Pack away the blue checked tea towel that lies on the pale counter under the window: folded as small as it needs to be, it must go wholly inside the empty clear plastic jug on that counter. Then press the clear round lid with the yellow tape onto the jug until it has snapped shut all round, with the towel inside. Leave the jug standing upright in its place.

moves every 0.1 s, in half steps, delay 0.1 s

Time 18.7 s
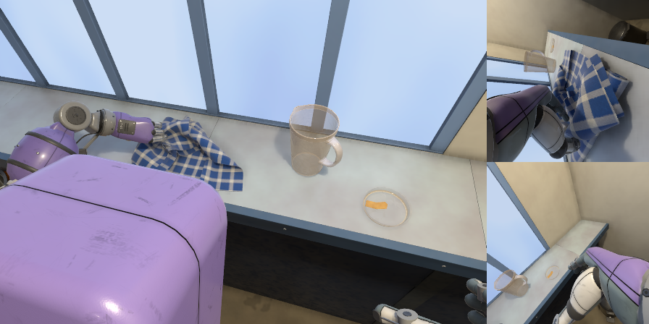C551 R542585272465566566594527523096t515488623i521606624m504606625r487607622e561592179 L430660405519574564404501528032t517484623i513420625m506456573r490460566e376639317

Lt499502501i502500500
Lm500501501
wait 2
L500498500
hold
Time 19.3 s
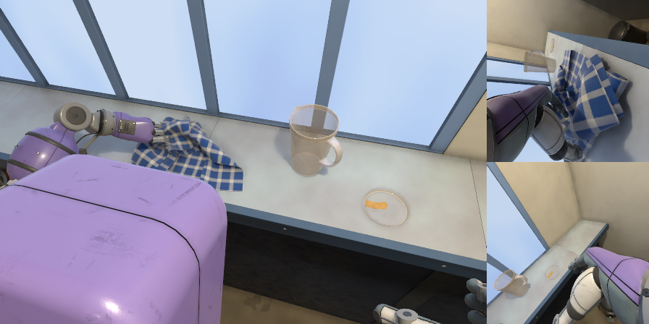C551 R543585272465566566594527523096t515488623i521606624m504606625r487607622e561592179 L430660405519574564404501528036t515489625i515418625m506457574r490460566e376639317

L500498500
L500498500
L500496500
L503488498
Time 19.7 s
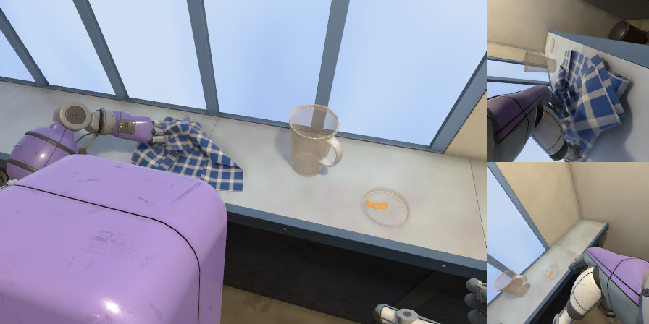C551 R543585272465566566594527523096t515488623i521606624m504606625r487607622e561592179 L430660405519574564404501528036t515489625i515418625m506457574r490460566e376639317

L505480497
L508470498
L510464497
L516466491
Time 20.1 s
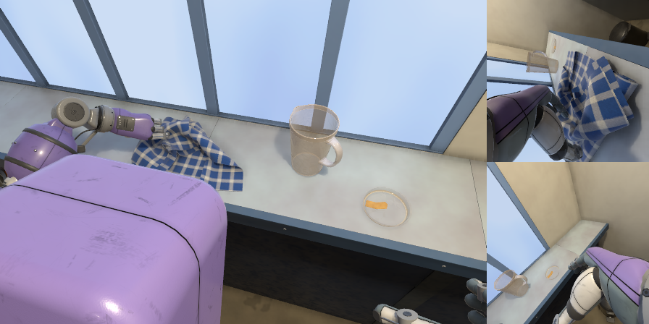C551 R543585272465566566594527523096t515488623i521606624m504606625r487607622e561592179 L431656404519574564404501528036t515489625i515418625m506457574r490460566e376637317

L523472485
L541484470
L556496457
L568504446
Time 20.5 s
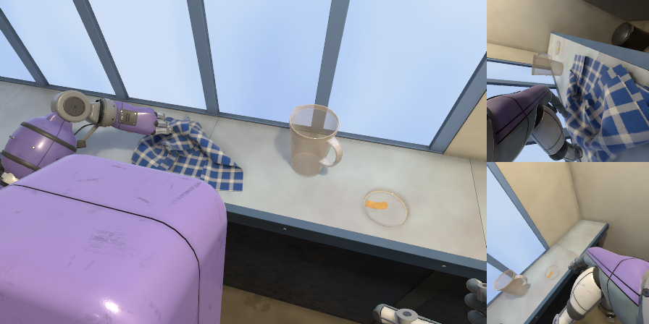C551 R542585272465566566594527523096t515488623i521606624m504606625r487607622e561592179 L436650401519574564404501528036t515489625i515418625m506457574r490460566e376635317

L574506440501500497500
L578508438e497500490
L576510439e498496497
L573514446499502498500e500492504
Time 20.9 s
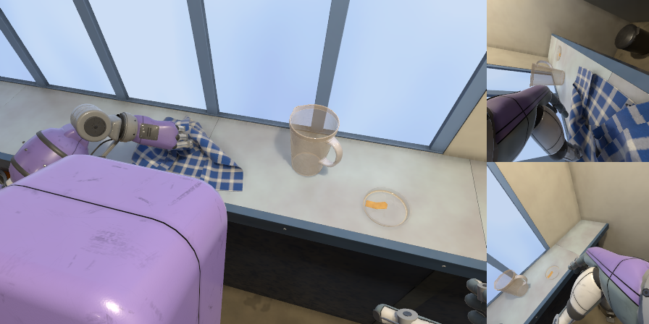C551 R543585272465566566594527523096t515488623i521606624m504606625r487607622e561592179 L451651389519574564404501527036t515489625i515418625m506457574r490460566e374634314

L568522453e504492511
L558534468
L547540478
L533534489
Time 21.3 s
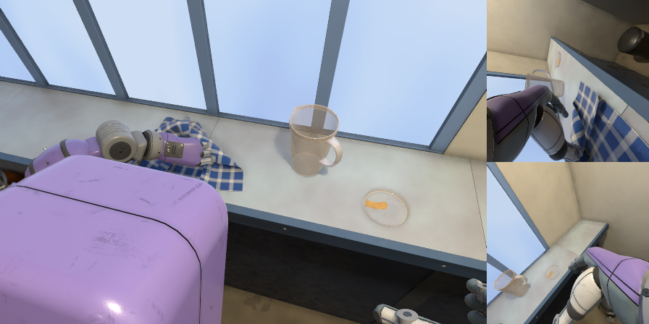C551 R543585272465566566594527523096t515488623i521606624m504606625r487607622e561592179 L467657379520574564404502528036t515489625i515418625m506457574r490460566e375632317

L521524493
hold
L503504498
hold
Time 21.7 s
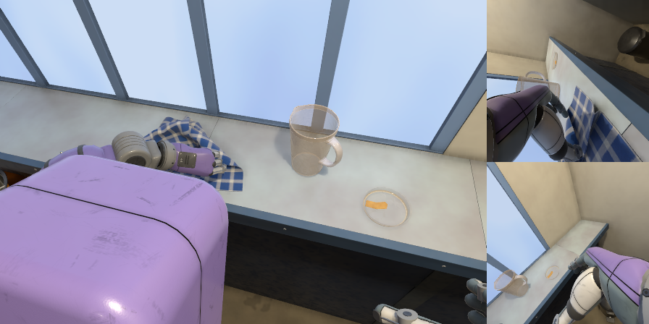C551 R543585272465566566594527523096t515488623i521606624m504606625r487607622e561592179 L471661378520574564404502528036t515489625i515418625m506457574r490460566e376632318

hold
L498508501
L498516501
L500524500
L500528500
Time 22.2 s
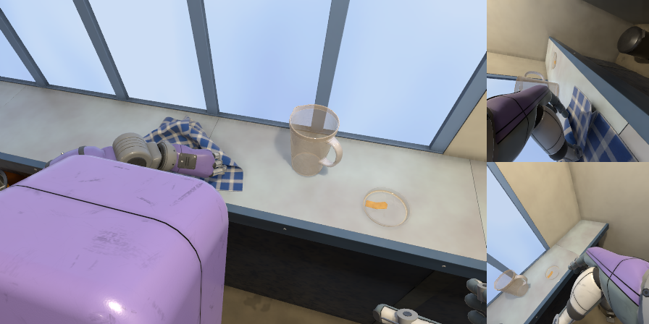C551 R543585272465566566594527523096t515488623i521606624m504606625r487607622e561592179 L470663378520574564404502528036t515489625i515418625m506457574r490460566e376632318

L500528500501500502500
L500522500e499506498
hold
L500506500498500501500
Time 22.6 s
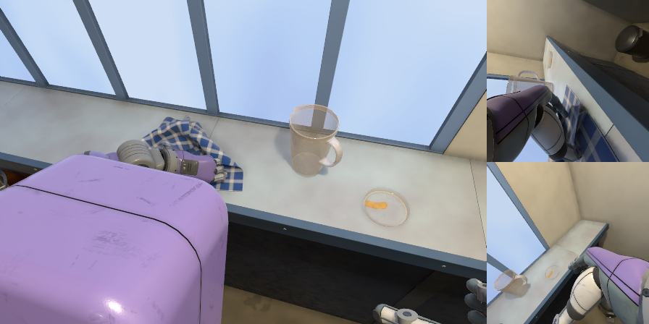C551 R542585272465566566594527523096t515488623i521606624m504606625r487607622e561592179 L470668378520574565404501528036t513489624i515418625m506457574r490460566e375632318

hold
Lt503499500
Lt503498500i501503500
L498504501t502496500i500505500
Lt502495500
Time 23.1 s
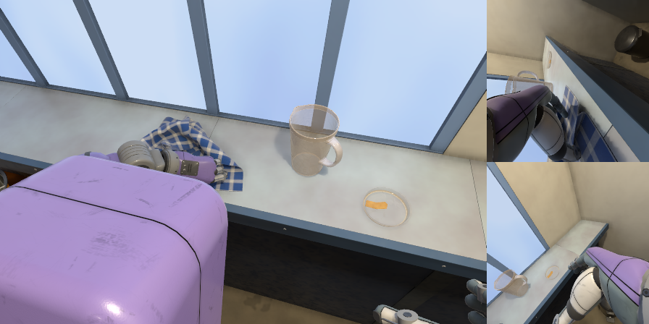C551 R543585272465566566594527523096t515488623i521606624m504606625r487607622e561592179 L470668378520574564404501528036t513489624i514418625m506457574r490460566e376632318

L497504502i501505500
Lt502495500i501505500
Li501505500
L497504502t502496500
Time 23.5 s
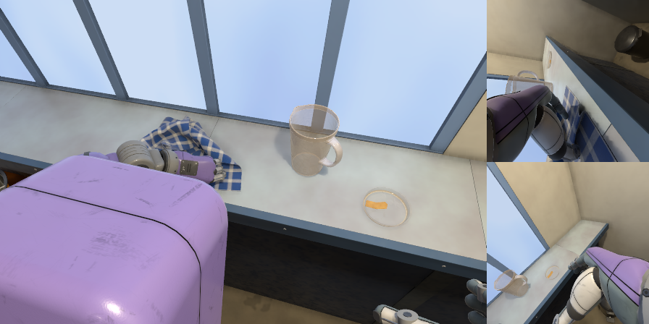C551 R543585272465566566594527523096t515488623i521606624m504606625r487607622e561592179 L470668378520574564404501528031t513486624i514422625m506457574r490460566e375632318

Lt502495500i500505500
hold
L497504502t502495500i501505500
Li501506500
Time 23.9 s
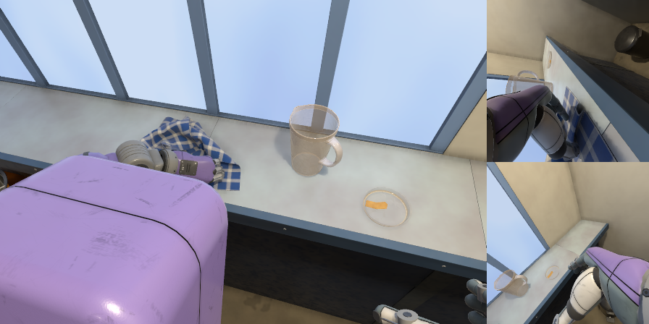C551 R542585272465566566594527523096t515488623i521606624m504606625r487607622e561592179 L470668378520574564404501528027t513483624i514425625m506457574r490460566e375632317

L497504502t502495500
L497504502t502495500i501506500
L495504503i501507500
Lt502495500i501507500
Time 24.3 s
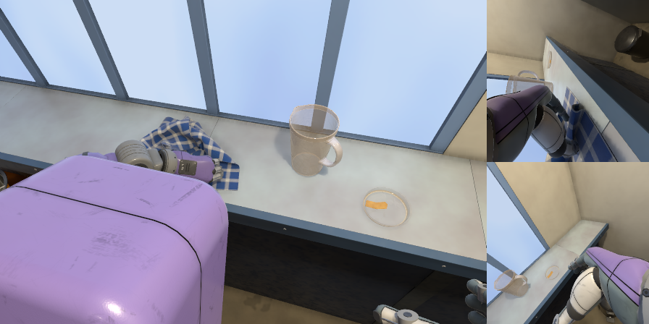C551 R543585272465566566594527523096t515488623i521606624m504606625r487607622e561592179 L469668378520574564404501528023t513480624i514427626m506457574r490460566e375632317

L495504503t502495500i501508499
Lt502495500i501509499
Lt502495500
L497504502t502495500i501506500
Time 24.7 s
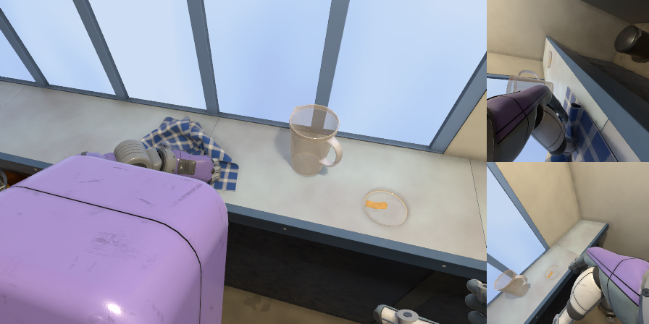C551 R543585272465566566594527523096t515488623i521606624m504606625r487607622e561592179 L469668378520574564404501528016t513476624i515433626m506457574r490460566e375632317

L497502502t502495500i501506500
L495502503t502494500i501506500
Lt501494500i501508500
Lt501495500i501508500
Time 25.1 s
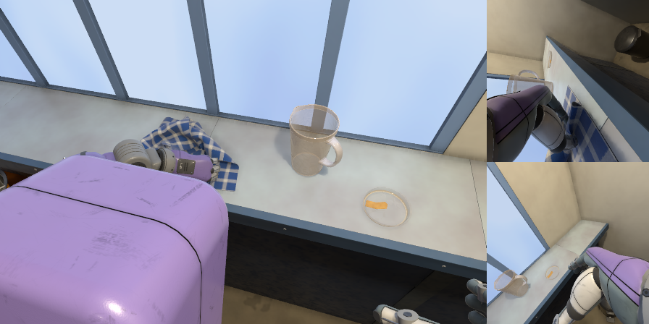C551 R543585272465566566594527523096t515488623i521606624m504606625r487607622e561592179 L468667379520574564404501528009t514471625i515437626m506457574r490460566e375632316

Lt501494499i501509499
L497504502t500494500i501510499
Lt500495500i501510498
Lt500496500i502509498
